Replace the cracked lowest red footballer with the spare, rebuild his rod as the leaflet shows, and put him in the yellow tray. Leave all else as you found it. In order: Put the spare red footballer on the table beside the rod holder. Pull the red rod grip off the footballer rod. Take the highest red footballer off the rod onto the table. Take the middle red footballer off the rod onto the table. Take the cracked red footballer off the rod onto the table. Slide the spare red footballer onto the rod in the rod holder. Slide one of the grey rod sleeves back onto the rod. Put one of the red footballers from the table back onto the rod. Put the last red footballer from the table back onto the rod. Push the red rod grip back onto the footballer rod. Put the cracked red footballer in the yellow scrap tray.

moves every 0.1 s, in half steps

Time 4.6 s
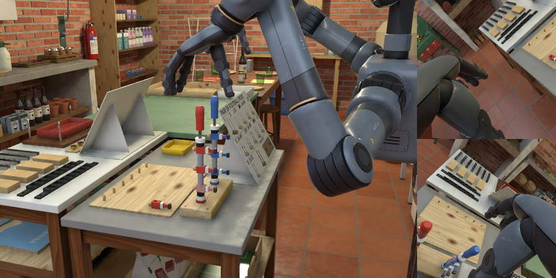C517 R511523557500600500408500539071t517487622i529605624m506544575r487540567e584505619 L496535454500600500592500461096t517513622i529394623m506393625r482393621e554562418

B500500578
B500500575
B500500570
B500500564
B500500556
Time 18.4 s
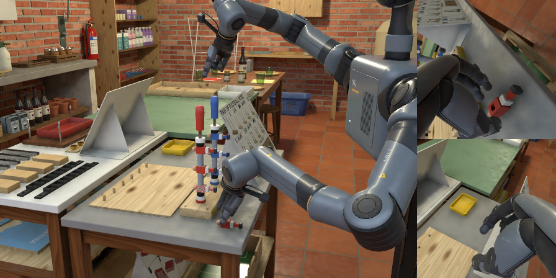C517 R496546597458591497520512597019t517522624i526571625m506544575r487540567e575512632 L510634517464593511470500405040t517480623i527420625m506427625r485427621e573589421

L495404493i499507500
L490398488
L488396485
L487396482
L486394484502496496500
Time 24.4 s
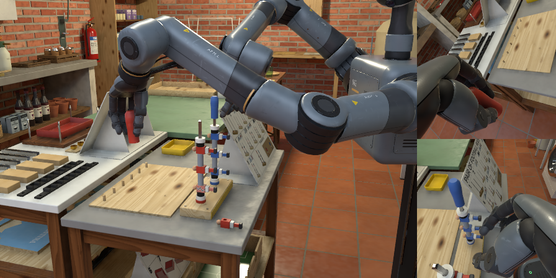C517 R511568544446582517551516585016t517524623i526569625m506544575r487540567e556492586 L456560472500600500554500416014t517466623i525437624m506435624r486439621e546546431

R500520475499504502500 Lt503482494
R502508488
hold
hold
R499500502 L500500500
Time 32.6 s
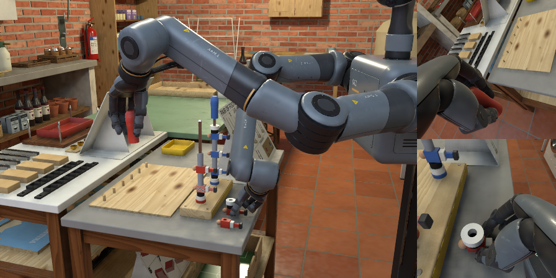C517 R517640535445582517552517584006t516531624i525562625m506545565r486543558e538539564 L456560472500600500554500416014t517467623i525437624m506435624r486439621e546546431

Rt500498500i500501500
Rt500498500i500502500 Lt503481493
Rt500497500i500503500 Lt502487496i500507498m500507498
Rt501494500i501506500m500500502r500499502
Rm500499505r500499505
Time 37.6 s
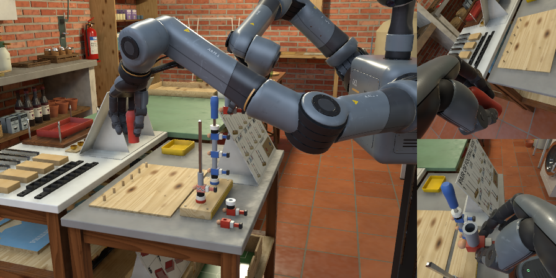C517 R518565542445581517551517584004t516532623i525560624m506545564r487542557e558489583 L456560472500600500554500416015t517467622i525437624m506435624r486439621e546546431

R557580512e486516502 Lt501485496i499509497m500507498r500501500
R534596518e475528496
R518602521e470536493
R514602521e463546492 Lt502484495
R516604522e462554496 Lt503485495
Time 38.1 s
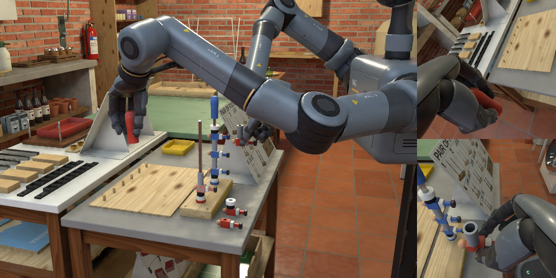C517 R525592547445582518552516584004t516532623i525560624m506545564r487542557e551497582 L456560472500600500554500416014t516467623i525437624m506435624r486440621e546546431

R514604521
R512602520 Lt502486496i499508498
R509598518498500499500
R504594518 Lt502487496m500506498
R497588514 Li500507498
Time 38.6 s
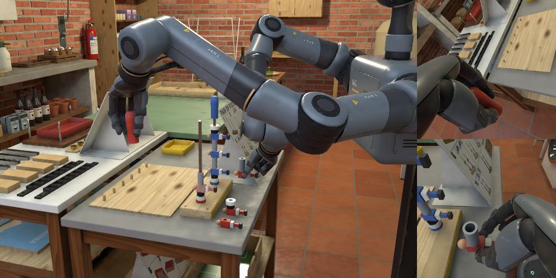C517 R527620553445582518552517584004t516532623i525560624m506545564r487542557e543513578 L456560472500600500554500416015t517467623i525437624m506435624r486440621e546546431

R492580511
R486574509 Lt502488496
R486564506
R488554505 Lt502489497
R492540503
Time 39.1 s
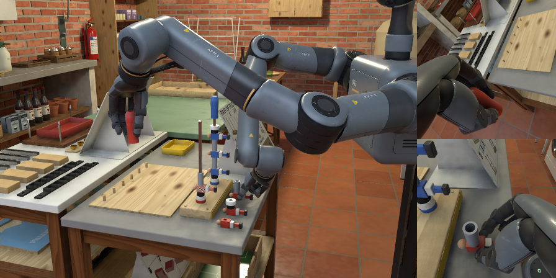C517 R523638555445582518552516584004t516532623i525560624m506545564r487542557e538528574 L456560472500600500554500416015t517468623i525437624m506435624r486440621e546546431

R497524501t504511497i499491497m500500499r500501499
R500512500t502505499i500495499
R500506500t499500500i500501500m500500501r500499500
Rt499499500m500500501r500499501
Rt500498500i500501500
Rt500498500i500502500
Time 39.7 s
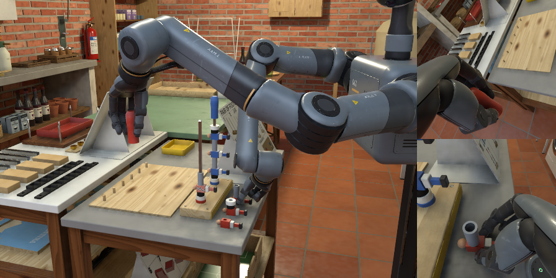C517 R523640555445582517552517584007t516530623i525562624m506545564r487542557e538531573 L456560472500600500554500416015t517468623i525437624m506436624r486440621e546546431

Rt500497500i500503500
Rt500495500i500506500m500499504r500499504
Rt500495500m500499507r500499505
Rm500499507r500498506
R507496499t501498500m500500506r500499505
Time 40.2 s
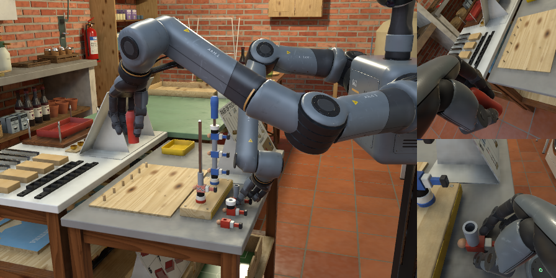C517 R523640555445582517552517584015t516524623i525568624m506543571r487540563e538531573 L456560472500600500554500416015t517468623i525437624m506436624r486440621e546546431

R516488495m500500504r500500504
R532474490
R549460483
R542444479r500500501
R518428478e513446498
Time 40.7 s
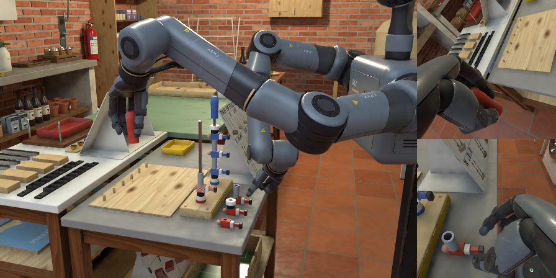C517 R532629551445582517552517584016t517524623i525569624m506543574r487540566e539524573 L456560472500600500554500416015t517468623i525437624m506436624r486440621e545546431

R486424470
R457432457
R435454452
R418476455
R409498471
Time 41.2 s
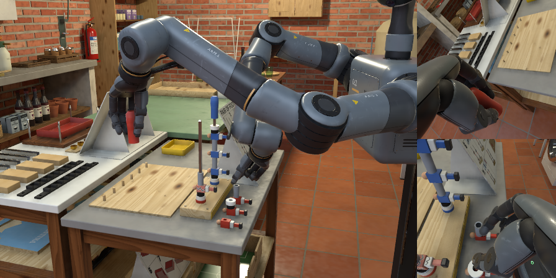C517 R517616539446582518552517584016t517524623i525569624m506543574r487540567e541517570 L456560472500600500554500416015t517468623i525437624m506436624r486440621e546546431

R405516491i500501500
R413526507t500502500i500499500
R430528513t500506499i499495499m500500499r500500498
R447526515t500505500i500496500m500500501r500500501
R462522512t500509501i499492501r500500501
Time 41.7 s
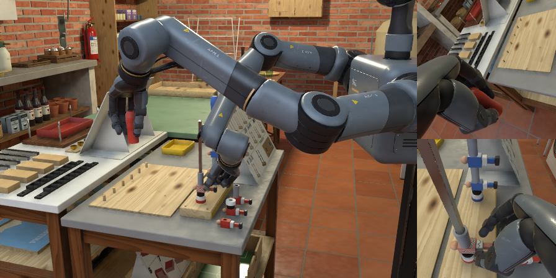C517 R497623541446582518552516584009t517529623i525565624m506543575r487540566e539526568 L456560472500600500554500416015t517468623i525437624m506436624r486440621e546546431

R477514509t500499500i500501500m500500501r500500501
R487508507t500506499i499495499m500500498r500500498
R494504503t500502499i500497499m500501500r500500499
Rt500508499i499492499m500500499r500500499
Rt501512497i499489497m500500497r500500497
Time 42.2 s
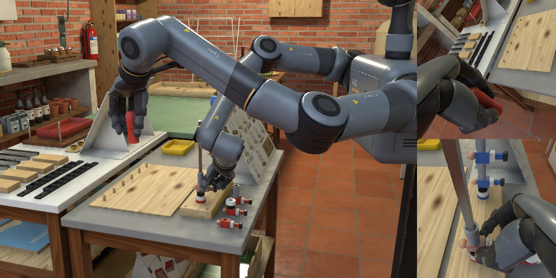C517 R495624542445582517552517584004t516532623i525561625m506544574r487540566e539528568 L456560472500600500554500416015t517468623i525437624m506436624r486440621e546546431

R499500502t501509498i499491498
Rt502505499i500495499m500500497r500500497
Rt502505499m500500497r500500497
Rt502507498i499493497m500500497
Rt502509498i499491497m500500497r500500497
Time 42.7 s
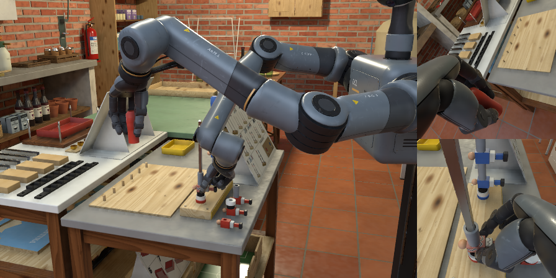C517 R495624542445582517552517584004t516532623i525560625m506544569r487540561e539528568 L456560472500600500554500416015t517468623i525437624m506436624r486440621e546546431

R499494502t502510497i499490496m500500497r500500497
R500482500t502506498i500494498m500500497 Li500506498m500504499
R500458500t502505499i499495499r500501499
R499434502m500501499
R499414502t502506499i499494498r500502500
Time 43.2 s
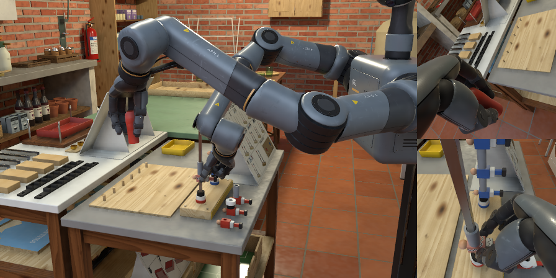C517 R495613542445582517552517584005t516531623i525560625m506544565r487541558e540522571 L456560472500600500554500416015t517468623i525437624m506435625r486440621e546546431

R497402501t503508498i500493497m500501499r500501499
R497394501t503510498i499492497r500501499
R497392501t503511497i499490497m500500499
R497394501t503512497m500500499r500501499e527442514
R497398501t503512496i499488495
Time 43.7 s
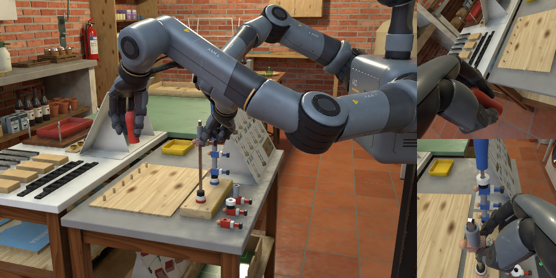C517 R495585542445582517552517584004t515533623i525561625m506545564r486543557e546506576 L456560472500600500554500416015t517468623i525437624m506435625r486440621e546546431

R497404501502500501500i499487495
R496412503
R496418503i499488496
R499422502
R512442504
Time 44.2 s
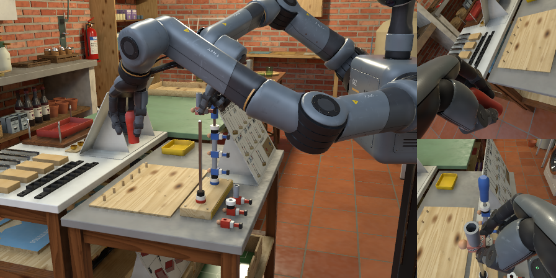C517 R495562542445582517552517584004t516533623i525560625m506545564r486543557e552496580 L456560472500600500554500416015t517468623i525437624m506435625r486440621e546546431

R531466505t503508498i499491497
R558488510t503504499i499495498
R583500514m500500501r500499501e528474533
R595514520t503506499i500494498e529478535
R597528526t502508499i499492498e522486536
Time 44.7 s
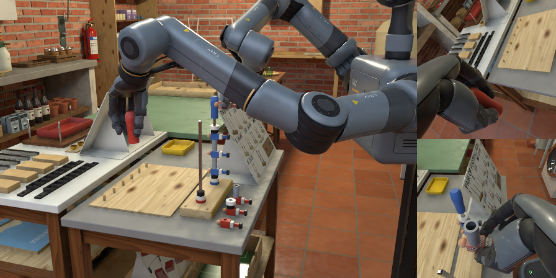C517 R514562546445582517551517584005t517531623i525561624m506545564r487542557e558490587 L456560472500600500554500416015t517468623i525437624m506435625r486440621e545546431

R583548532t501509498i499491497e510498532
R562570537t501510497i499490497m500500499r500501499e498510526
R542588540t502512497i499489496e487522520
R529594540t503513496i499488495e480528512
R522596541e475532509
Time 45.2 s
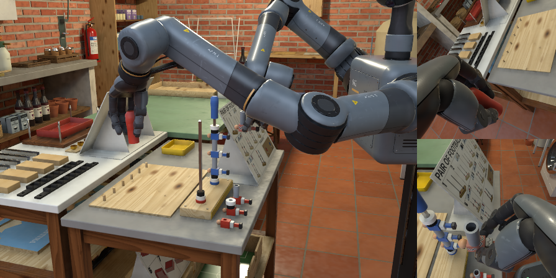C517 R528583557445582517551517584004t516532623i525560624m506545564r486543556e557493593 L456560472500600500554500416015t517468623i525437624m506435625r486440621e546546431

R519594541e472536506
R519594541e471538503
R520596540e470542500
R516596538498500499500e471546499
R513594536
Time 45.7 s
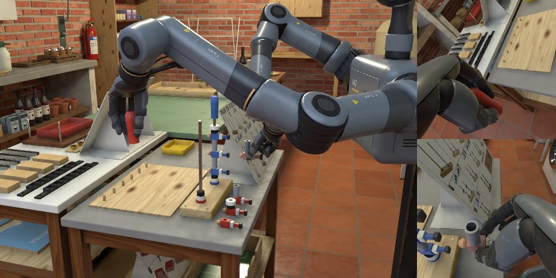C517 R532610568445582517552517584004t516533623i525561624m506545564r486543556e549505594 L456560472500600500554500416015t517468623i525437624m506435625r486440621e546546431

R507588531
R501584523
R493580517
R487574511
R486564506
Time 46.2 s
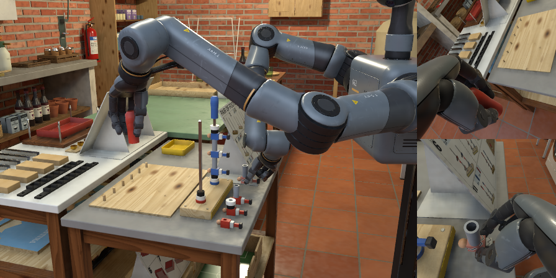C517 R530632573445582517552517584004t516533623i525561624m506545564r486543556e542520590 L456560472500600500554500416015t517468623i525437624m506435625r486440621e546546431

R488554505
R494538503
R497524501t503511497i499488496
R500512500t501505499i499494499
R500506500t500499500i500501500
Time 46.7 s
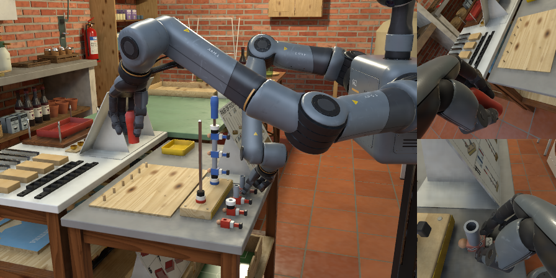C517 R529640573445582517552517584004t516532623i525561625m506545564r486543556e539528588 L456560472500600500554500416015t517468623i525437624m506435625r486440621e546546431

hold
Rt500499500i500501500
Rt500498500i500502500
Rt500497500i500503500
Rt501493500i501506500m500499505r500498504
Rm500498507r500499505 Lt500489497m500505498
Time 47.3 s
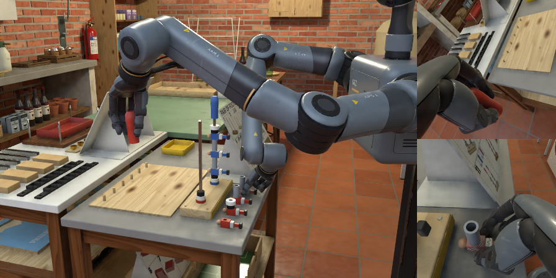C517 R529640573445582517552517584011t516527624i525566625m506545565r486543557e539528588 L456560472500600500554500416015t517468623i525437624m506435625r486440621e546546431

Rm500498508r500499505
Rm500500506r500499505
R508496497m500501504r500499505
R519488494r500499504
R533474488
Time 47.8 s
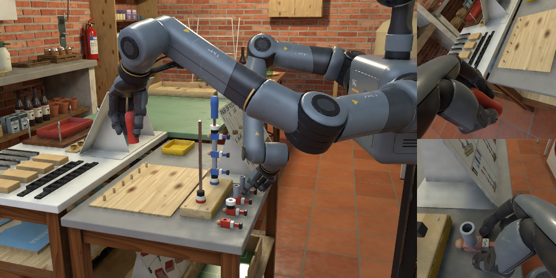C517 R531639573445582517552517584016t517523624i525569625m506544574r487541566e540527588 L456560472500600500554500416015t516468623i525437624m506435624r486440621e546546431

R549458480m500500501
R543450470 Lt502488497
R519448460e506468480
R493462440e500482466
R477480414501502498500e493506449
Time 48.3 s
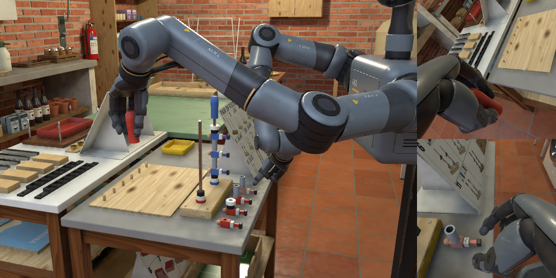C517 R538627563445582517551517584016t517523624i526569625m506544575r487540566e541520583 L456560473500600500554500416015t516468623i525437624m506435624r486440621e546546431

R471492399500504500500e490522436 Lt502489497
R470498397e492526433
R470500397500502500500 Lt502490497i500505499
R471498395
R473498396
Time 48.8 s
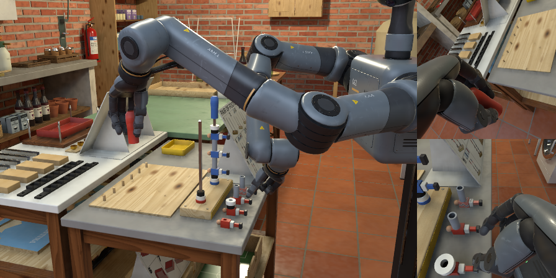C517 R530626534446582519554516583016t517523624i526569625m506544575r487540566e539528565 L456560472500600500554500416015t517467623i525437624m506435624r486440621e546546431

R472498398497502501500
R468508414
R464524439
R468530465499500502500
R478530491
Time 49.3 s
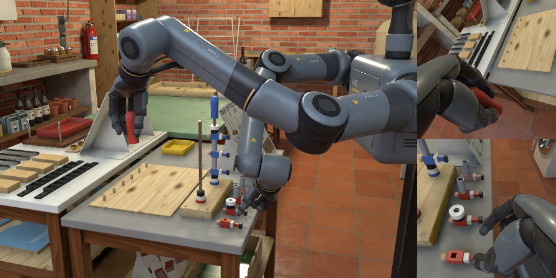C517 R521630514447582520556516582016t517523624i526569625m506544575r487540566e542538549 L456560472500600500554500416015t517467623i525437625m506435624r486440621e546546431

R487520502 Lt501491497
R494508503
hold
Lt501490497i500506498
Lt502488497
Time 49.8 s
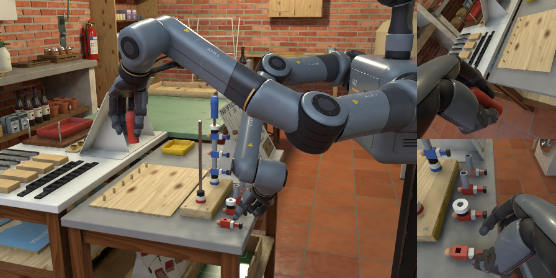C517 R519633514446582520555517582016t517523624i526569625m506544575r487540566e542540549 L456560472500600500554500416015t517468623i525437624m506435624r486440621e546546431

R496506500 Lt502487496i500507498m500506498r500501500
R487514502t500501500
R480522503t500502500i500498500
R474528507t500507499i499494499m500500498r500500499
R474526507t500502500i500499500m500501500r500500501
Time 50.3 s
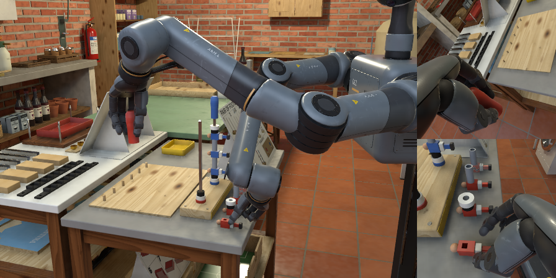C517 R515637515446582520555517582013t517526623i525567625m506544574r487540566e542544548 L456560472500600500554500416015t517467623i525437624m506435624r486441621e546546431

R479520505t500499500m500500501
R488512505t500503501i500497501m500500501r500500501
R496506503t500509500i499491500
Rt500505499i499495499m500500499r500500499
Rt500502500i500498500m500499500
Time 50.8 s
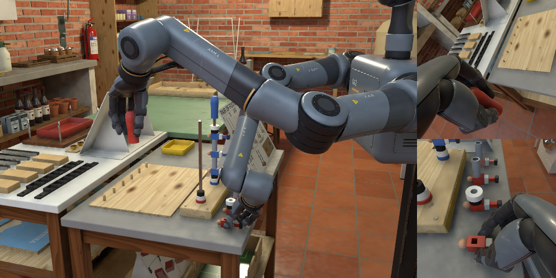C517 R512640516446582519555517582005t517531624i525562625m506544575r487540567e543546548 L456560472500600500554500416015t517467623i525437624m506435624r486441621e546546431

Rt501506498i500493498m500500499
Rt502514496i499486495m500500497r500500497
Rt502520493i498480492m500500497
Rm500500497r500500497
Rm500500497r500500497
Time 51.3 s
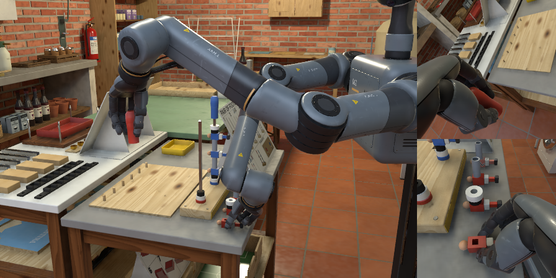C517 R512640516446582519555517582002t515533623i525560625m506544572r487540563e543546548 L456560472500600500554500416015t517467623i525437624m506435624r486441621e546546431

Rt505518494m500500497r500500497
Rm500500497r500500497
R500494500
R502482501t506518494m500500497r500501497
R507458499
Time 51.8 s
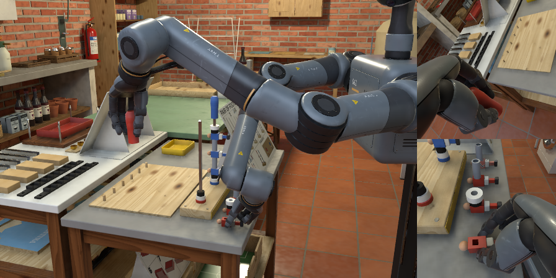C517 R512638516446582520555517582002t515533623i525560625m506544567r487541559e542545549 L456560472500600500554500416015t517467623i525437624m506435624r486441621e546546431

R516436495m500500497r500501498
R521416495
R521402499m500501498r500501499
R515396510
R507394522501498498500
